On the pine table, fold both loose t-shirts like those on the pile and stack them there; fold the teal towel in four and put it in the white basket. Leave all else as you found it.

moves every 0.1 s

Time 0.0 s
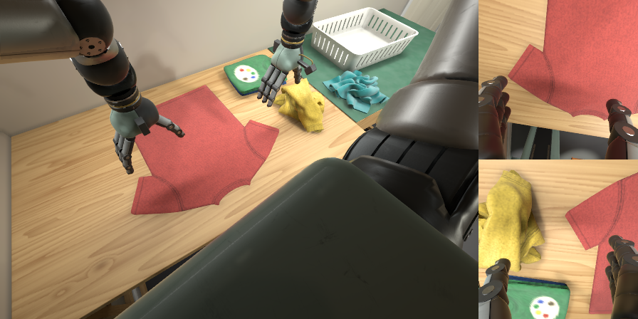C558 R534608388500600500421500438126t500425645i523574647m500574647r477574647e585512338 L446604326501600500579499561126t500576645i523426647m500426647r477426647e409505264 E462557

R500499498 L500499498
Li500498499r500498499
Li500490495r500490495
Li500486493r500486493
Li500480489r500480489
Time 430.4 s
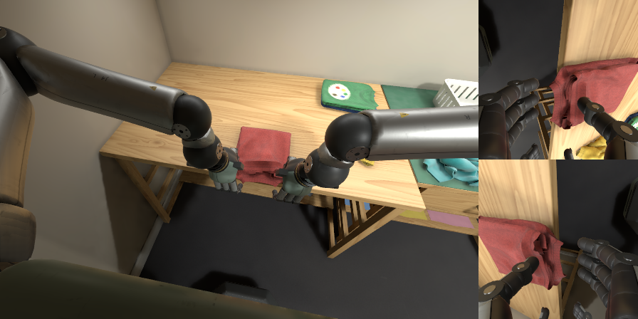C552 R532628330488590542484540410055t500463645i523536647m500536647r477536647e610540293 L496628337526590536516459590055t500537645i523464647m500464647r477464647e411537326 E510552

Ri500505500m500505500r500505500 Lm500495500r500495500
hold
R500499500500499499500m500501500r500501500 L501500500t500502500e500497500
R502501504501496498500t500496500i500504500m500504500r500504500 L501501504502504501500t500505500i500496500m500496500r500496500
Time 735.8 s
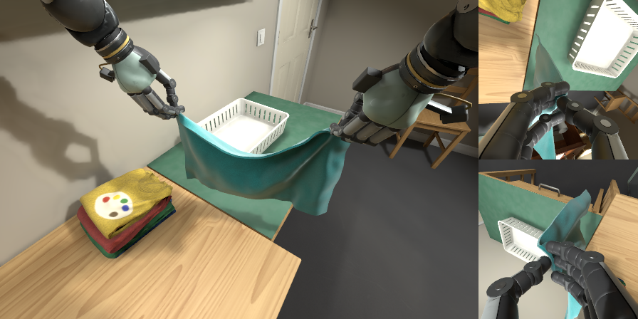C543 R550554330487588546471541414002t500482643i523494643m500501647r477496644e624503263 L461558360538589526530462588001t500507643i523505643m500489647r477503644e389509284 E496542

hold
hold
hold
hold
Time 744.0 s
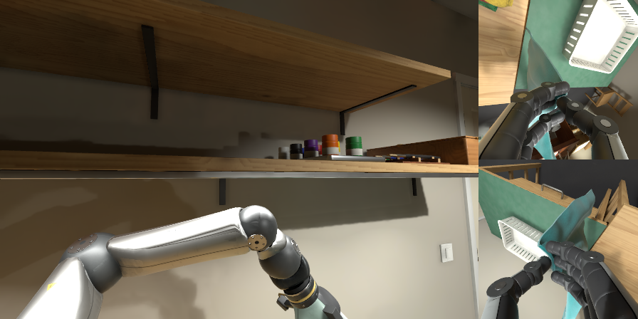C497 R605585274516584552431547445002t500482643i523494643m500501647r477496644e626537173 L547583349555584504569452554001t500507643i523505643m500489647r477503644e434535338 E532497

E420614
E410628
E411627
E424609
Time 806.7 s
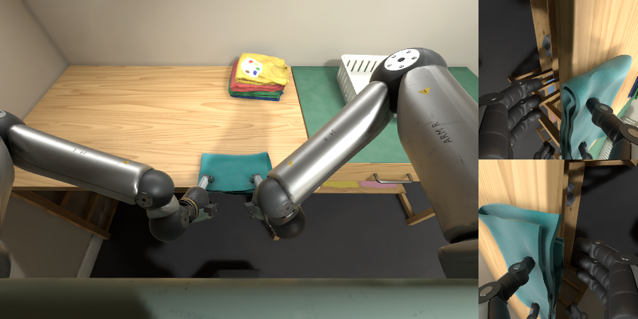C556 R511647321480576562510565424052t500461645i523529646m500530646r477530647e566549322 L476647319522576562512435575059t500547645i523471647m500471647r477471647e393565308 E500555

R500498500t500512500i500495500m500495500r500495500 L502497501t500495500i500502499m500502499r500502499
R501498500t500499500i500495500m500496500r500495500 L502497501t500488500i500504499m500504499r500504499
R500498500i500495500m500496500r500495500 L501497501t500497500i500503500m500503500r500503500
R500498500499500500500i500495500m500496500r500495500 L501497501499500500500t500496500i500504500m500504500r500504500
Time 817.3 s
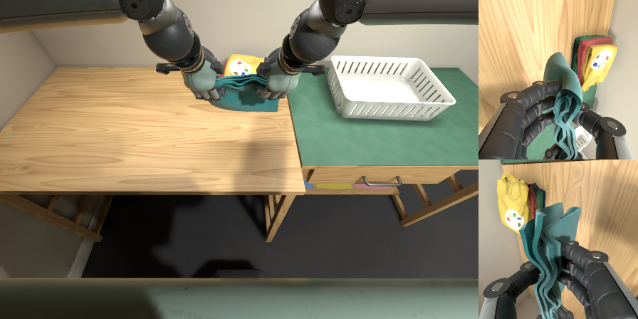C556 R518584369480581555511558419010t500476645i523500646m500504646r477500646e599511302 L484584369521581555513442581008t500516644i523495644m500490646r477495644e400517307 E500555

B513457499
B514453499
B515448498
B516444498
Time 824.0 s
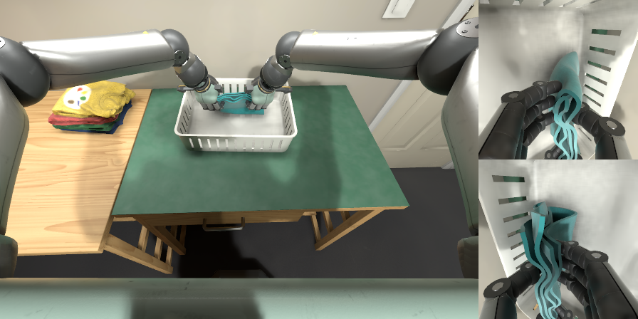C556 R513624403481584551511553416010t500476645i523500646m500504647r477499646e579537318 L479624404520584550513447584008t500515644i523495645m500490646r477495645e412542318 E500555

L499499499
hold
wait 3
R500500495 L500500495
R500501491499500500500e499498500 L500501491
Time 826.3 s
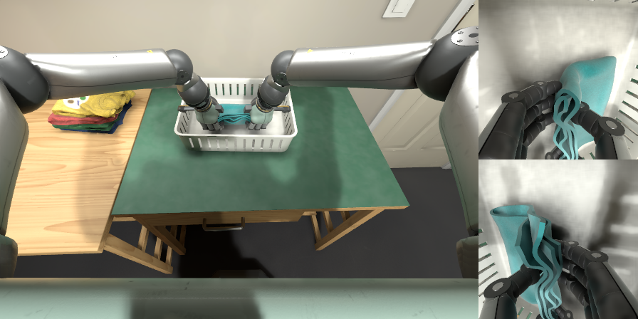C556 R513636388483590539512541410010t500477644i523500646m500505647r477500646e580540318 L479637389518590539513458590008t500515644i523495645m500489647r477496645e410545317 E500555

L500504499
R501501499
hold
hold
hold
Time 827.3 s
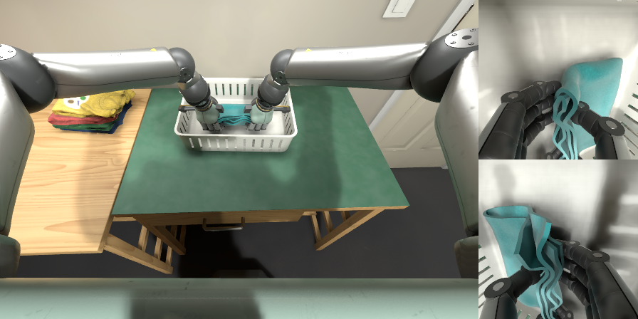C556 R513637388483592535512537408011t500478644i523503646m500507647r477503646e579541319 L479638388517592534514463592009t500515644i523494645m500489647r477494645e412545318 E500555

R501500496494500499500t500507501 L500499497494500500500t500500501i500492502m500498500r500492502
R500499496494500499500t500502500i500515500m500510499r500515500 L499499496495500500500t500504501i500489501m500495500r500490502
R500499496495500499500t500503500i500508500r500508500 L500499496495500501500t500502500i500494500m500498499r500495500
R500499496495500499500t500498500i500507500m500508499r500507500 L500499496495500501500t500505500i500494500m500495499r500495500
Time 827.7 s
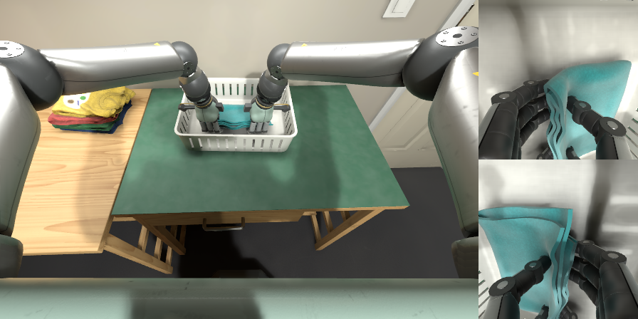C556 R513638387484595527513529405019t500482645i523518647m500518646r477518647e576541319 L479638387516595527514471595017t500518645i523483647m500483647r477484647e415545319 E500555

R501499496495500499500t500499500i500502500m500503500r500501500 L501499496495500501500t500502500i500500499m500498499r500499500
R500499496496500500500t500495500i500504500m500503500r500504500 L500499496495500501500t500505500i500498500m500497500r500497500
R500499496496500500500t500497500i500501500m500499500r500501500 L499499496496500501500t500502500i500499500m500499500r500498500
R501500496496500499500t500494500i500504500m500503500r500504500 L500499496496500501500t500504500i500495500m500496500r500495500
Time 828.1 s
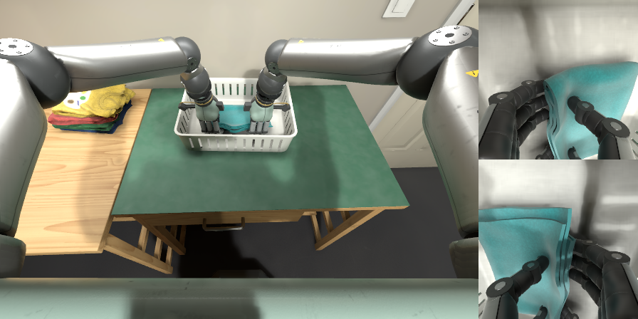C556 R513638385485597521513523403025t500478645i523521647m500521646r477520647e573541320 L479638385515597520515478596024t500522645i523481647m500480647r477481647e418544320 E500555

R501499496496500499500t500498500i500501500m500501500r500501500 L500499496496500500500t500501500i500498500m500499500r500498500
R500499496496500499500t500496500i500504500m500504501r500504500 L500500496497500500500t500503500i500495500m500496500r500496500
R500499496497500500500t500499500i500501500m500501500r500502500 L499500496497500501500t500501500i500499500m500499500r500499500
R501500496498500500500t500496500i500505500m500504500r500505500 L499499495497500501500t500504500i500496500m500496500r500496500
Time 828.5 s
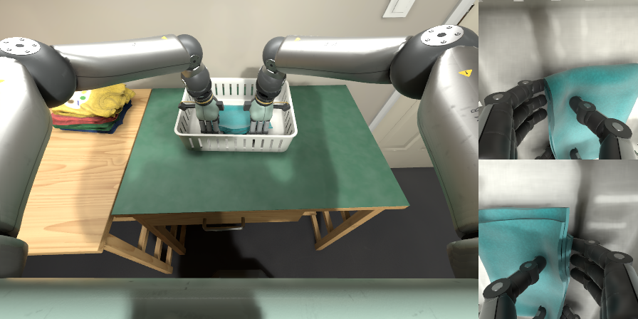C556 R513638384485598516513517402031t500475645i523523647m500524647r477524647e571541320 L478638384514598515515483597029t500524645i523478647m500477647r477478647e421544320 E500555

R501500496498500500500t500499500i500501500m500501500r500501500 L500499495497500500500t500501500i500499500m500499500r500499500
R501500496497500499500t500495500i500504500m500504500r500504500 L500499496498500500500t500504499i500496500m500496500r500496500
R501499496t500498500i500501500m500501500r500501500 L500499496498500501500t500502499i500499500m500499500r500499500
R500499496498500500500t500494500i500504500m500504500r500504500 L499499496t500505499i500496500m500496500r500496500
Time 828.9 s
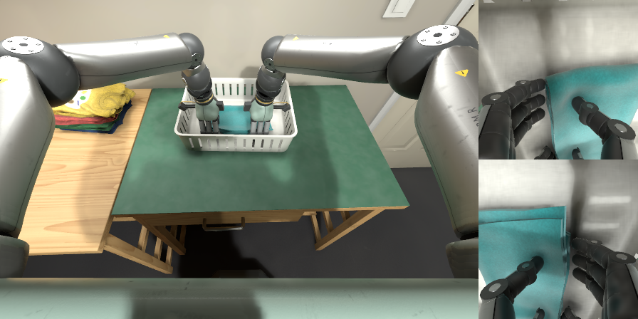C556 R514638383486598512513514402038t500471645i523527647m500526647r477527647e570541320 L478638383514598512515486598035t500528645i523475647m500475647r477475647e422544321 E500555

R501500496t500497500i500501500m500501500r500501500 L500500496499500500500t500503500i500499500m500499500r500499500
R500500496499500500500t500494499i500504500m500504500r500504500 L500500497499500500500t500506500i500496500m500496500r500496500
Rt500492499i500507500m500507500r500507500 L500499498499500500500t500507500i500493500m500493500r500493500
Rt500489499i500509500m500509500r500509500 L500499498499500500500t500511500i500490500m500490500r500490500
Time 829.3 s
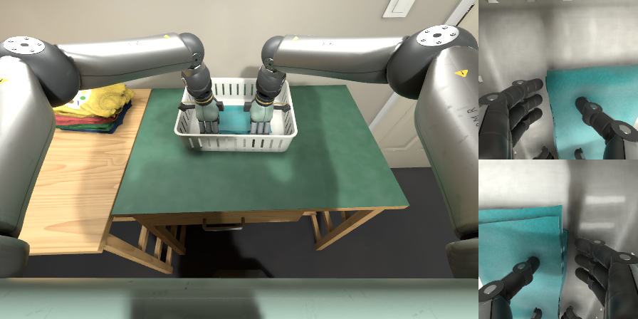C556 R513638382486598511513513402049t500465645i523532647m500532647r477532647e570541320 L478638382514599510515488598046t500533645i523470647m500469647r477470647e422544321 E500555

Rt500490499 Lt500510500
Rt500492500 Lt500506500
Rt500498500
Rt500503501 Lt500499500
R500498499 L500498499
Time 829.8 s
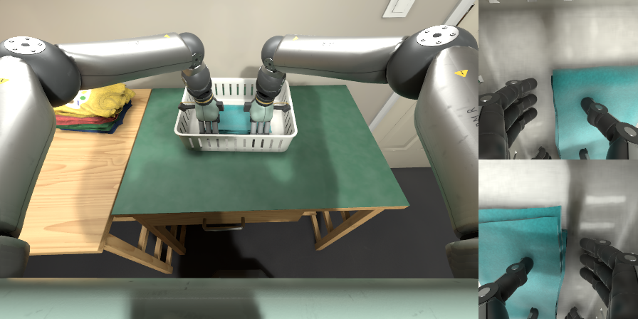C556 R513638382486598511513513402061t500458644i523537647m500537647r477537647e569541320 L478638382514599510515488598059t500540645i523464647m500463647r477464647e422544321 E500555

R500490499 L500490499
R501482500 L500481500
R501477499 L500477500
R500476499i500501500m500501500e495485499 L500476499i500499500m500499500r500499500
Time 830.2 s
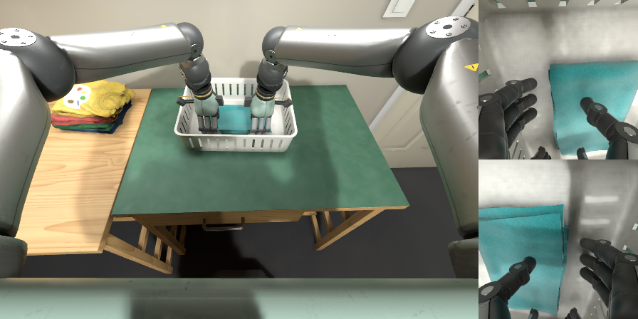C556 R514633382486598511513513402058t500461645i523537647m500537647r477537647e570537320 L478633382514599510515488598058t500539645i523464647m500463647r477464647e422541320 E500555

R500475500 L500476499
R500474500t500499500i500502500m500502500r500502500 L500475500501500500500t500501500i500498500m500498500r500498500
R501473498501500500500t500498500m500502500 L499473499502500500500t500502500i500498500m500498500r500498500
R501472497502500500500 L499471498503500499500
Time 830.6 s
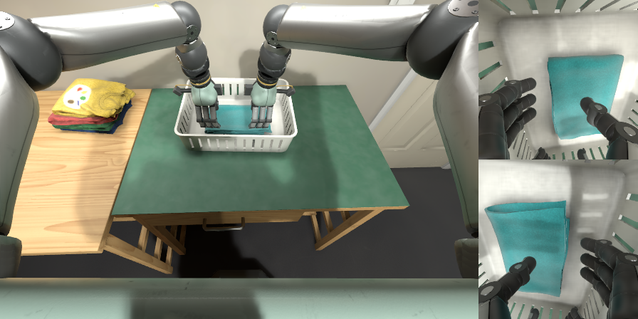C556 R514623382486598511513513402059t500461645i523538647m500538647r477538647e571530319 L478623383514598511515487598059t500539645i523462647m500462647r477463647e420535319 E500555

R502470498503500500500t500497500i500503500m500503500r500503500 L498471497503500499500t500503500i500497500m500497500r500497500
R503472497503500500500t500498500i500502500m500502500r500502500 L497472496503500500500t500501500i500498500m500499500r500498500
R505473496503500500500t500496500i500504500m500504500r500504500 L496473495503500500500t500504500i500496500m500496500r500496500
R510475493504500501500t500498500i500501500m500501500r500501500 L494475493504500499500t500502500i500499500m500499500r500498500e486485492
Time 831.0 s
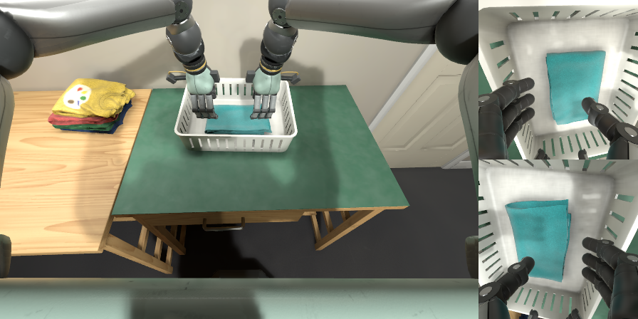C556 R515609381486598516513518402065t500458645i523540647m500540647r477540647e575523316 L477609381515598516515482597064t500541645i523460647m500460647r477460647e416529317 E500555

R516477489505500501500t500496500i500504500m500504500r500504500 L490476490505500499500t500505500i500496500m500495500r500496500e481480488
R520477485505500501500t500498500i500501500m500501500r500502500 L486477485505500499500t500502500i500499500m500499500r500499500e478481486
R524479481505500500500t500495500i500505500m500505500r500505500 L484479481505500499500t500504500i500495500m500496500r500496500
R526482480504500500500t500498500i500502500m500501500r500501500 L483482480505500499500t500501500i500498500m500499500r500499500
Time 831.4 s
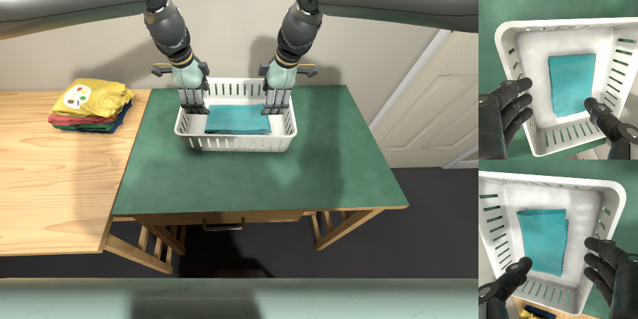C556 R523599376485596524513526404070t500455645i523543647m500543647r477543647e589518310 L471599376516596524514474595070t500545645i523457647m500457647r477457647e404521311 E500555

R525485480504500501500t500496500i500505500m500505500r500504500 L483485480504500500500t500505500i500495500m500495500r500495500
R523488480504500501500t500498500i500502500m500502500r500502500 L485488480504500500500t500502500i500499500m500498500r500499500
R521491478504500501500t500495500i500505500m500505500r500505500 L486491480504500499500t500505500i500496500m500495500r500495500
R518493478503500500500t500498500i500501500m500501500r500502500 L487493479503500499500t500502500i500499500m500499500r500499500
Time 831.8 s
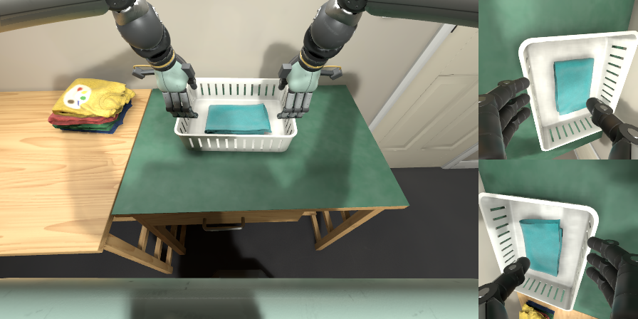C556 R533594367484594530512532406077t500452645i523547647m500547647r477547647e604517302 L464594368517594530514467593077t500548645i523454647m500454647r477454647e392520303 E500555

R517494478503500500500t500495500i500504500m500504500r500504500e522498483 L487494478503500500500t500505500i500496500m500496500r500495500
R516495478503500501500t500498500i500501500m500501500r500501500 L488495478503500500500t500501500i500499500m500499500r500499500
R516495478503500501500t500495500i500504500m500505500r500504500 L489496478503500500500t500504500i500495500m500496500r500496500
R515496478503500500500t500499500i500501500m500501500r500501500 L490496478503500499500t500501500i500499500m500499500r500499500
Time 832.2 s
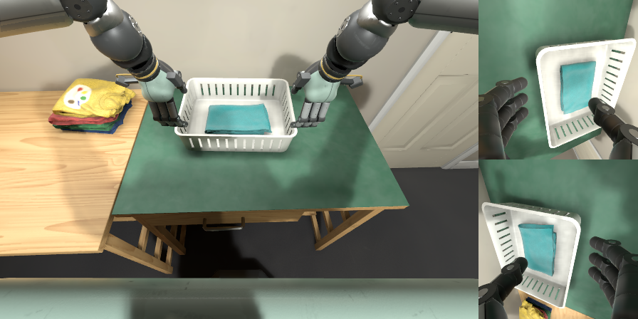C556 R541592358483592535512537408083t500449645i523550647m500550647r477549647e614517293 L459592359517592535514463592082t500551645i523451647m500451647r477451647e383521296 E500555

R514496480503500500500t500496500i500504500m500504500r500504500 L490496480503500499500t500504500i500496500m500496500r500496500
R513496480502500500500t500499500i500501500m500501500r500501500 L490496480502500500500t500501500i500499500m500499500r500499500
R512496481502500500500t500496500i500504500m500504500r500504500 L491496481502500500500t500505500i500496500m500496500r500496500e488499486
R512496483502500500500t500494500i500506500m500506500r500506500 L491496483502500500500t500507500i500493500m500493500r500493500
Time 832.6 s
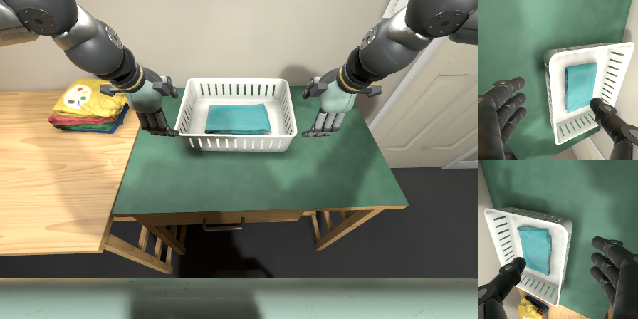C556 R546590350483591539512541410089t500446645i523552647m500552647r477552647e622519285 L455591350518590539513459590087t500553645i523448647m500448647r477448647e376521290 E500555

R508497489 L495497489
hold
L500500500500500500500
hold
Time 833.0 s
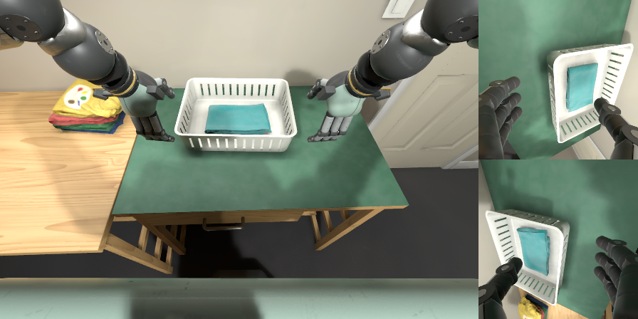C556 R548590348483590540512542410099t500441645i523557647m500558647r477557647e624519283 L453590348518590540513458590099t500559645i523442647m500442647r477442647e375521288 E500555

hold
hold
R500499498
hold
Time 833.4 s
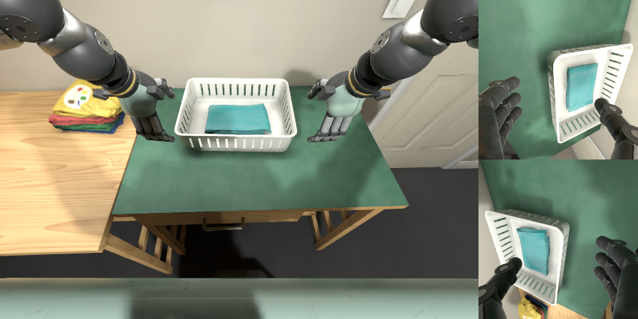C556 R548590347483590540512542410099t500441645i523558647m500558647r477557647e624519283 L453590348518590540513458590100t500559645i523442647m500442647r477442647e375521288 E500555

L500499499
hold
hold
hold
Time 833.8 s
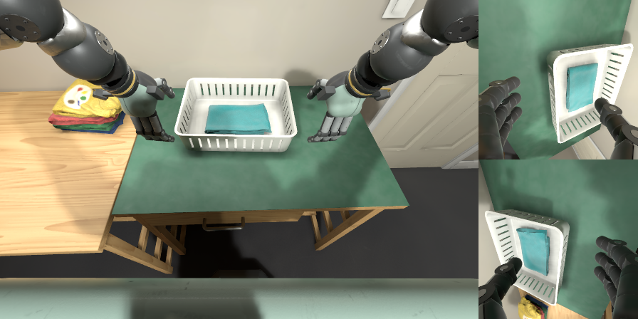C556 R548590347483590539512542410099t500441645i523558647m500558647r477557647e624519283 L453590348518590540513458590100t500559645i523442647m500442647r477442647e375521287 E500555

hold
hold
hold
hold
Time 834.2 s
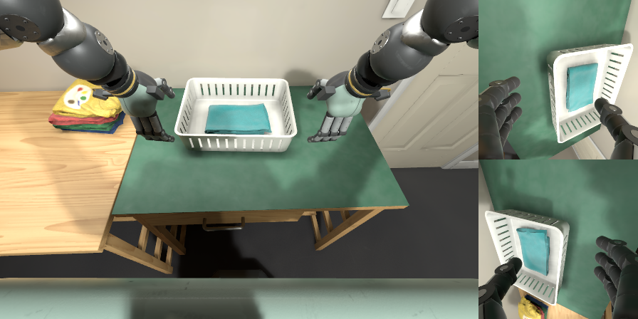C556 R548590347483590539512542410099t500441645i523558647m500558647r477557647e624519283 L453590348518590540513458590100t500559645i523442647m500442647r477442647e375521288 E500555

done
